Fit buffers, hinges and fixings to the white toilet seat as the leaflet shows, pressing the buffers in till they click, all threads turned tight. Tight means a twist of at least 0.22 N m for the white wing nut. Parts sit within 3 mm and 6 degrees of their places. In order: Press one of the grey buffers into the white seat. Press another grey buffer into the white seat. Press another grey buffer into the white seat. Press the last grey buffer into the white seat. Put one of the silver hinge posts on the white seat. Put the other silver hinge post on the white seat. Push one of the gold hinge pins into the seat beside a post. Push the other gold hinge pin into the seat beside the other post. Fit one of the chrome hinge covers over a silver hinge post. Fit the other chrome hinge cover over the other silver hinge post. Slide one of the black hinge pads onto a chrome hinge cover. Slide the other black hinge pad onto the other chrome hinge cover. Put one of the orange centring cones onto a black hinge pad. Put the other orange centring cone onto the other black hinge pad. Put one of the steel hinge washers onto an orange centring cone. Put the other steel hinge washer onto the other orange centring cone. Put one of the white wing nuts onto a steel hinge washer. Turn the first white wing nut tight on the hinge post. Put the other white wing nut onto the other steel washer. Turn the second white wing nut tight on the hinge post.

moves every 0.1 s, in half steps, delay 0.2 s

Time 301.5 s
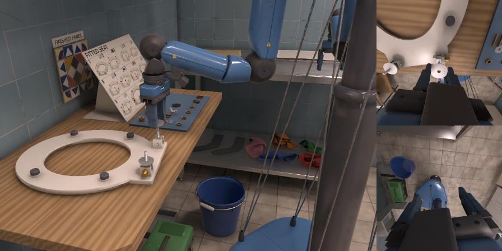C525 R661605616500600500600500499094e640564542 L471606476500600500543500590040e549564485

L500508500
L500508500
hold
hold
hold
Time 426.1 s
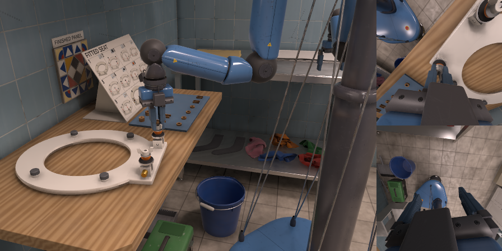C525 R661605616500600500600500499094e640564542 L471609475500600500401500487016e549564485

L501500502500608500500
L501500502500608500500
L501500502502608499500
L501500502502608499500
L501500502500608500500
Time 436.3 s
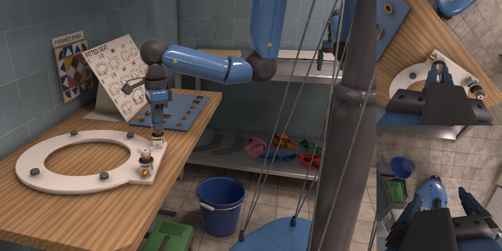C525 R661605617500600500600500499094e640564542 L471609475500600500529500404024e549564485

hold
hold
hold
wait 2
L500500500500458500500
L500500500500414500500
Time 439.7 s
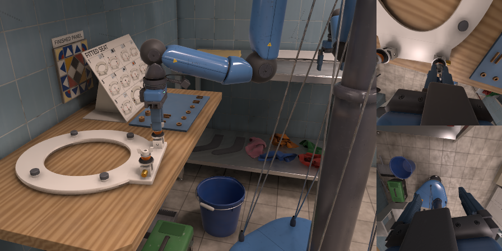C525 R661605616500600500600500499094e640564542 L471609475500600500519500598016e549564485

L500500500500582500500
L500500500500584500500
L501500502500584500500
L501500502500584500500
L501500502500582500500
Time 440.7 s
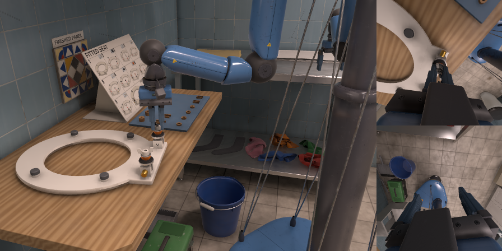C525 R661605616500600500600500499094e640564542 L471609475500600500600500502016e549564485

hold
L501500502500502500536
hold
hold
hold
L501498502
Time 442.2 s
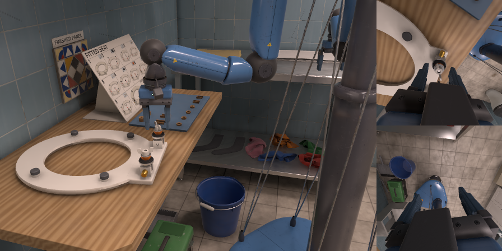C525 R661605617500600500600500499094e640564542 L471609475500600500600500499052e549564485

L500500500500500500460
L500500500500500500472
hold
hold
L500500500500508500500
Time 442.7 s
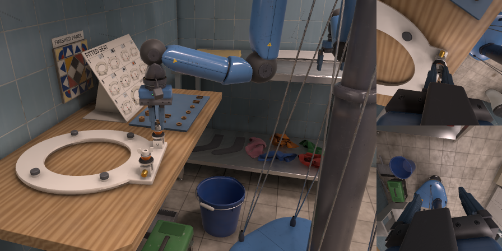C525 R661605616500600500600500499094e640564542 L471609475500600500600500500016e549564485

L500500500500518500500
L500500500500530500500
L500500500500540500500
L500500500500534500500
L500500500500518500500
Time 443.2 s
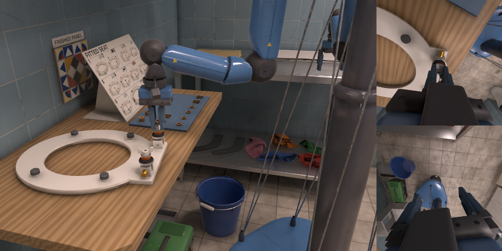C525 R661605617500600500600500499094e640564542 L471609475500600500598500482016e549564485

hold
hold
L500500500500506500536
hold
hold
hold
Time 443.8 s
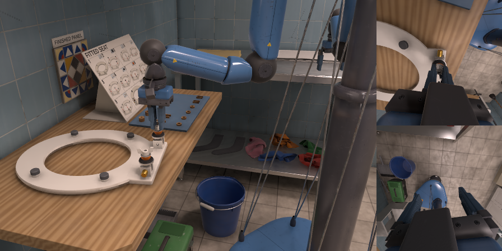C525 R661605617500600500600500499094e640564542 L471609475500600500597500475016e549564485

hold
hold
hold
hold
hold
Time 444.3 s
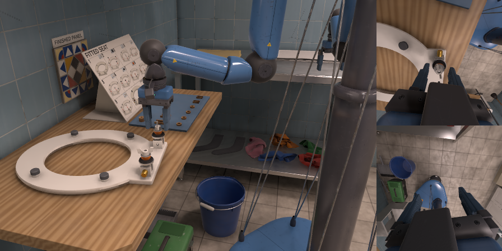C525 R661605616500600500600500499094e640564542 L471609475500600500596500474052e549564485

hold
L500482500
L503464497500500500518
L517464477
L532472457
L540480450
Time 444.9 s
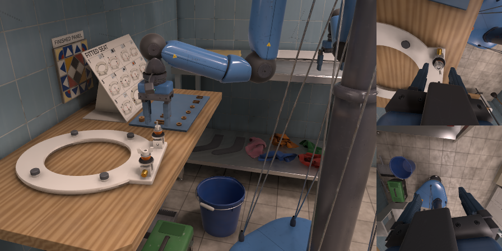C525 R661605617500600500600500499094e640564542 L473604473500600500596500473052e549564485

L540488450
L531494462
L519496474
L509498489
hold
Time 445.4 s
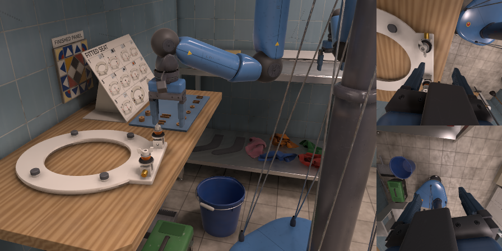C525 R662605616500600500600500499094e640564542 L482600462500600501596500473070e554564486

L500500500
hold
hold
hold
hold
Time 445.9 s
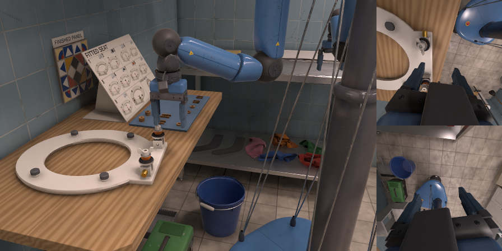C525 R661605617500600500600500499094e640564542 L482600462500600500596500473070e554564486

hold
hold
hold
hold
hold
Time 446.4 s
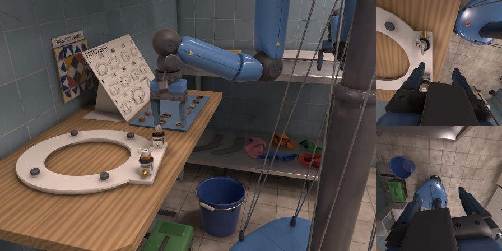C525 R661605617500600500600500499094e640564542 L482600462500600500596500473070e554564486

done
